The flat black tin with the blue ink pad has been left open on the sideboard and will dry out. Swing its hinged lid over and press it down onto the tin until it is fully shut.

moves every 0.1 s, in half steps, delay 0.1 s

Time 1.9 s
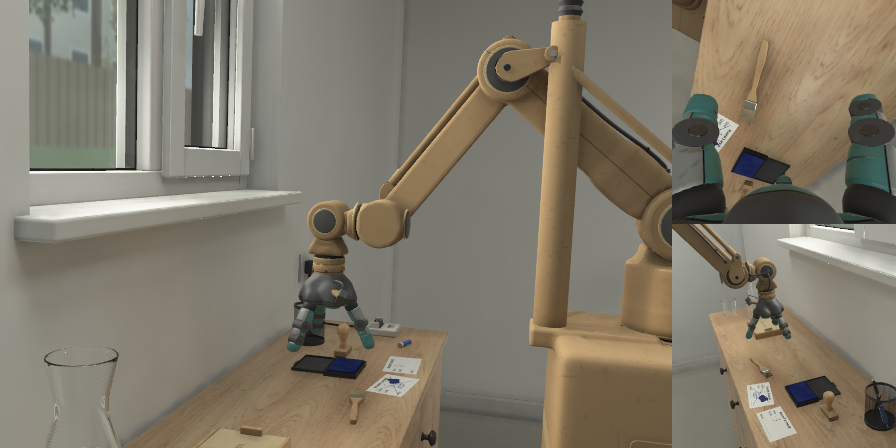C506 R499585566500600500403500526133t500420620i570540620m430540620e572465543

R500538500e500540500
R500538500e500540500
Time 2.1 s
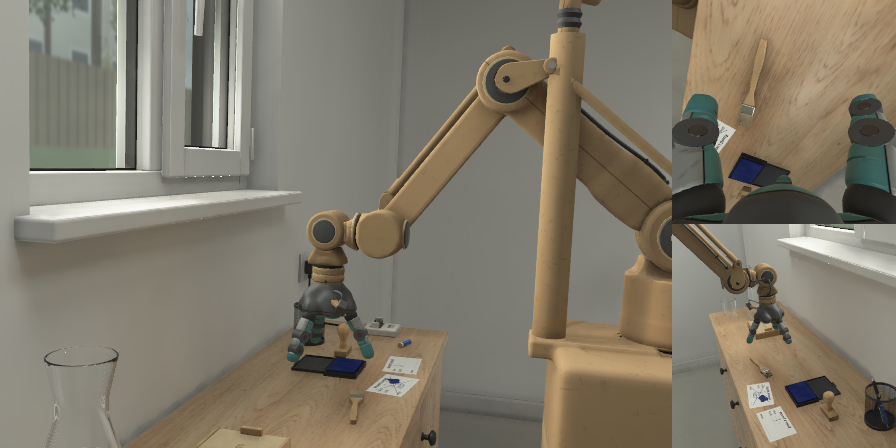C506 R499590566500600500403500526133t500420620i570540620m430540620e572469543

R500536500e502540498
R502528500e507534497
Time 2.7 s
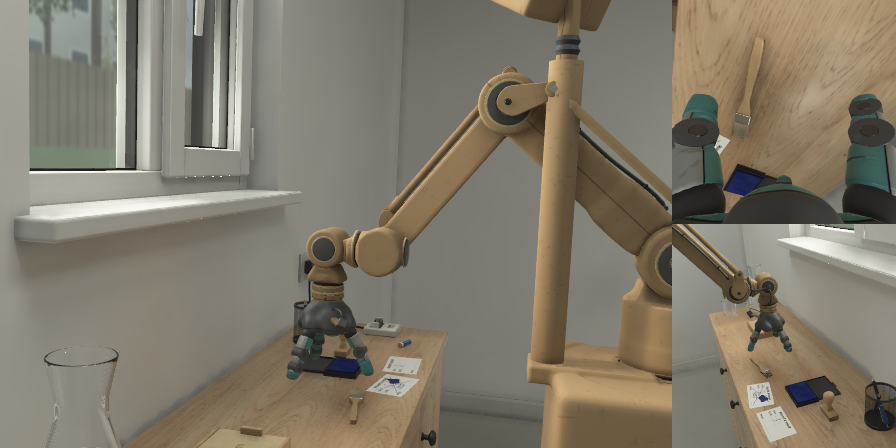C506 R499596566500600500403500526133t500420620i570540620m430540620e573476543

hold
hold
R496500526500488500500
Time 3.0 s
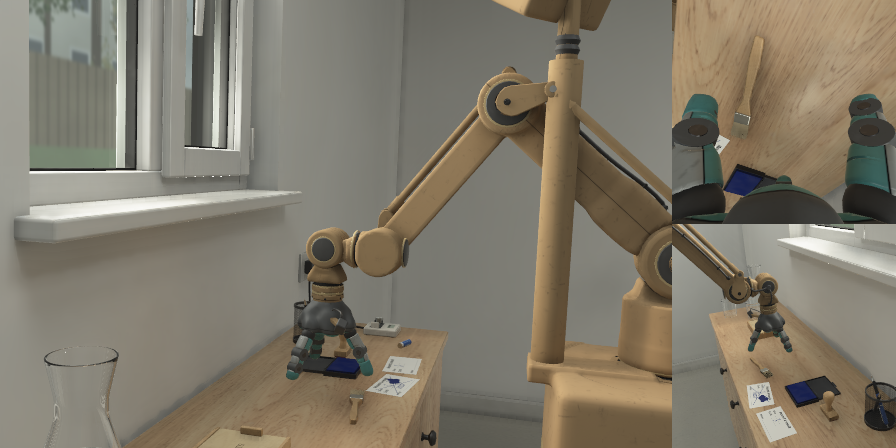C506 R499596566500600500403500526133t500420620i570540620m430540620e573476543

R492498553502474500500
R489498573502466502500
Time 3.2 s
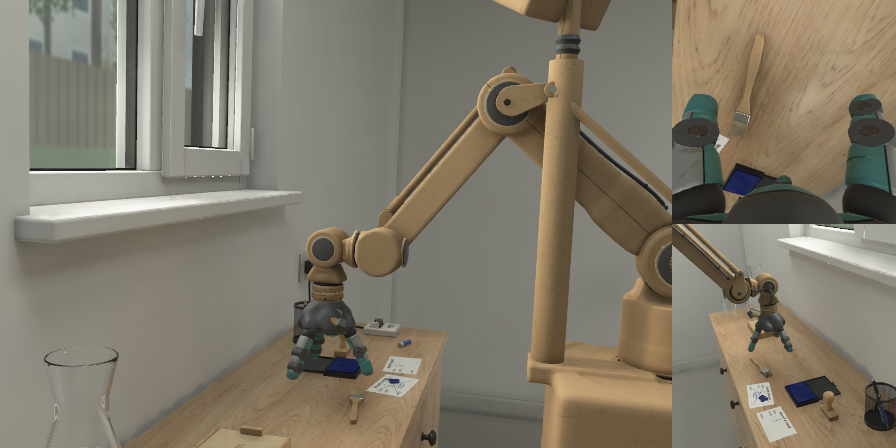C506 R499596570500600500402500520133t500420620i570540620m430540620e573477545

R487498577502464502500
R486498579502464502500
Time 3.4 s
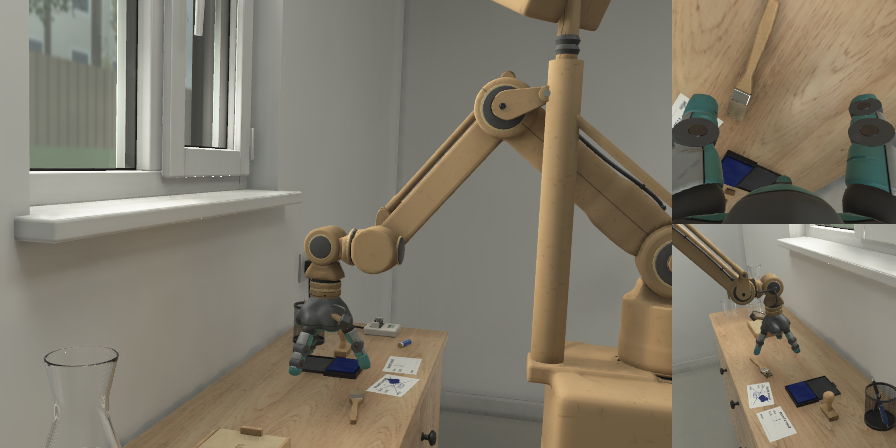C506 R497596578499600501400499507133t500420620i570540620m430540620e573479549

R486498581502462502500
R486498581502462502500
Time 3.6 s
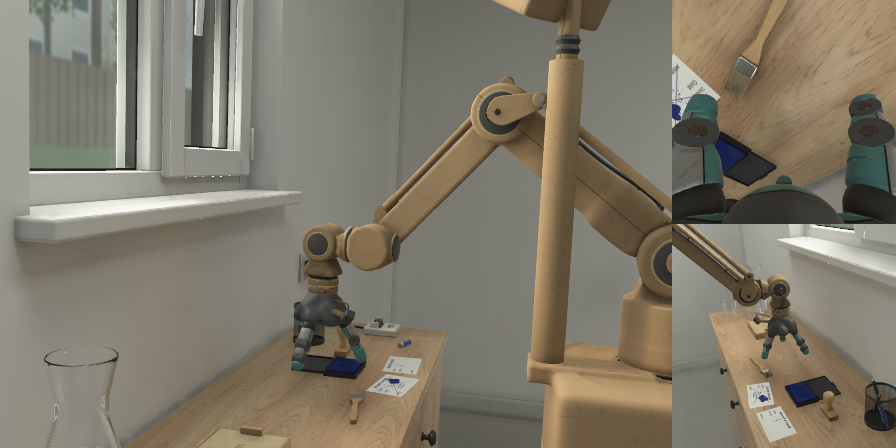C506 R496595586499600501400499493133t500420620i570540620m430540620e572481553

R486498579502462502500
R486498581502462500500
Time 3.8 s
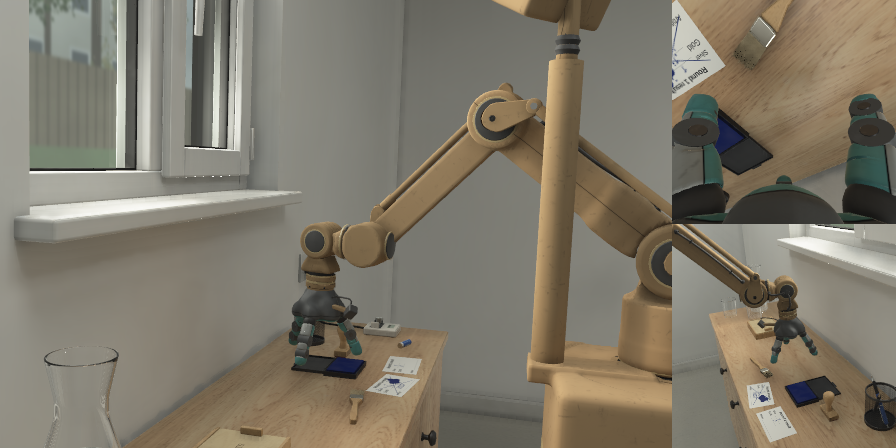C506 R494595595498600501402498478133t500420620i570540620m430540620e572484557

R488498581504464501500
R488498579504464503500
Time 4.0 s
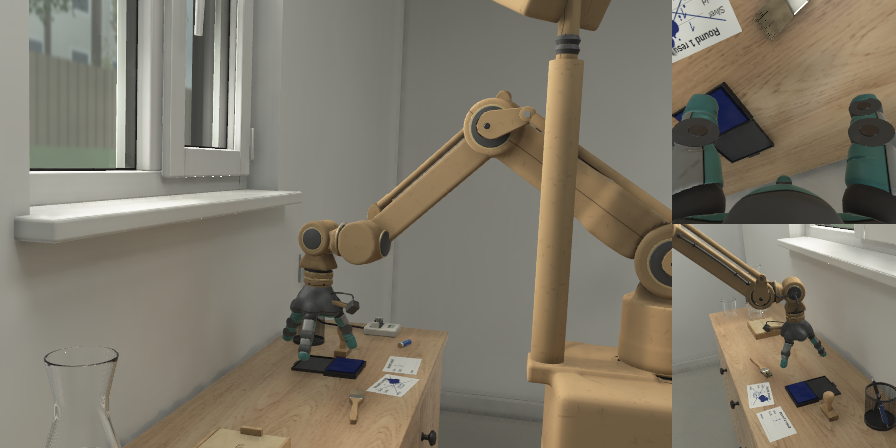C506 R493595604498600501406498465133t500420620i570540620m430540620e572487561

R486496579502462502500
R486498581502462502500
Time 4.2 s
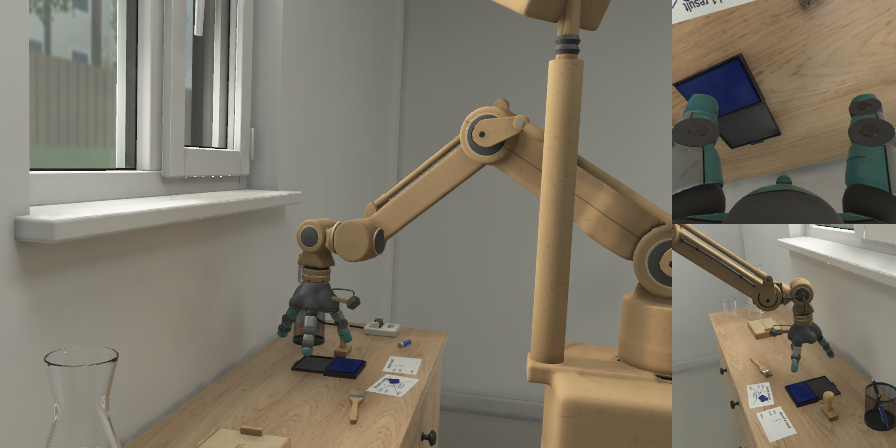C506 R491595613497600501412498452133t500420620i570540620m430540620e571491565

R489498577502464502500
R490498565502470502500
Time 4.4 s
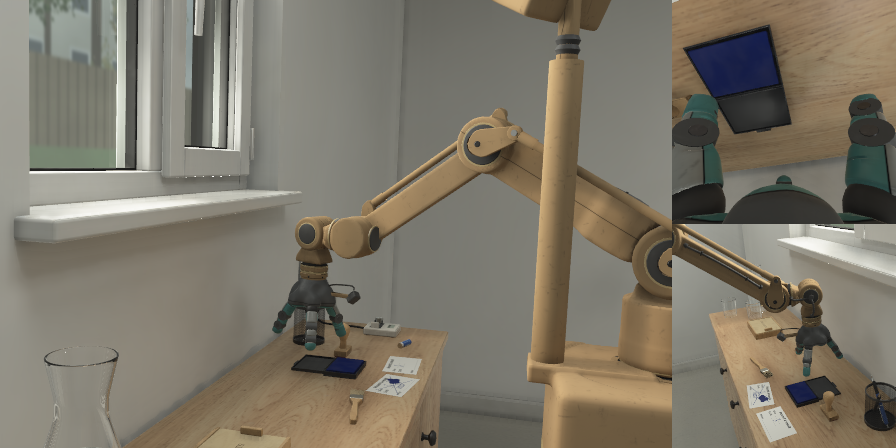C506 R490595621496600501420497440133t500420620i570540620m430540620e571495569

R492498551502478502500
R496498528502486502500
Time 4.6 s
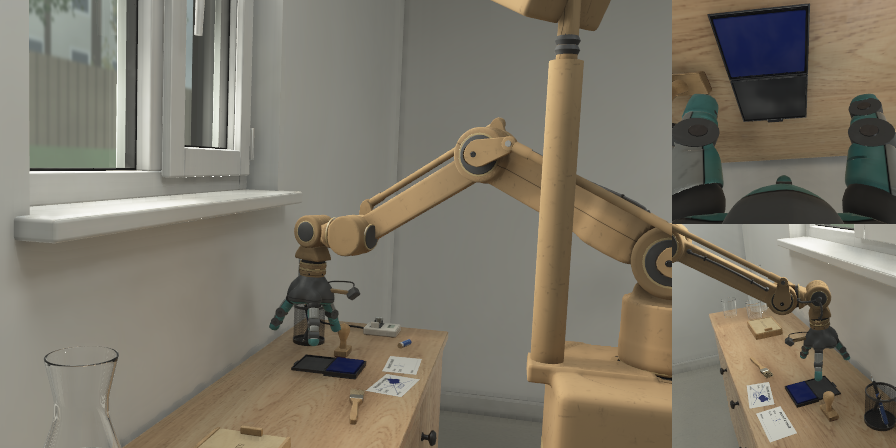C506 R489594628496600501427497432133t500420620i570540620m430540620e571499571

R499498508502496500500
hold
